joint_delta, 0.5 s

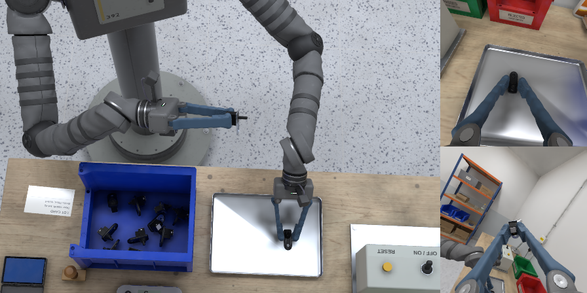R joints 58 14 -35 112 -135 45 -47, 557 111 450, 41 89 21, 61 -44 66, 14. L joints 52 36 -45 81 -151 70 -7, 762 238 24, 66 -23 -71, -33 -94 0, 21. Camera 1068 -113 1782, -32 13 -94, 30 95 3

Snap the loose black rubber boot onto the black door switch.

R505506494500501495487486 L600536512553565677546498
